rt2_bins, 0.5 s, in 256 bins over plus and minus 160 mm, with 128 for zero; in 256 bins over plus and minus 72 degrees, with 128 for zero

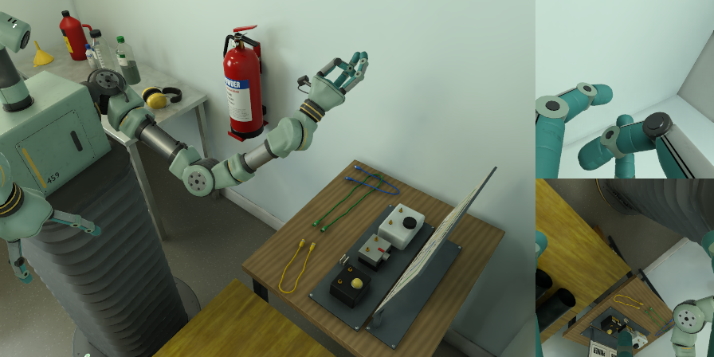R 337 -188 1277, -15 22 -96, -20 95 25, 142, tips 0 -82 147, 71 41 147, -71 41 147. L 646 501 1420, 28 74 62, -71 -27 65, 32, tips 0 -29 102, 19 -11 147, -18 -10 147. Base. Camera 980 -367 1890, -42 59 -69, 84 54 -4

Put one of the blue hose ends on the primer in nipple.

0 128 129 128 128 128 128 0 128 128 128 128 128 128 128 128 128 129 129 127 128 128 128 199 128 128 128 128 128 128 128 128 128 172 241 113
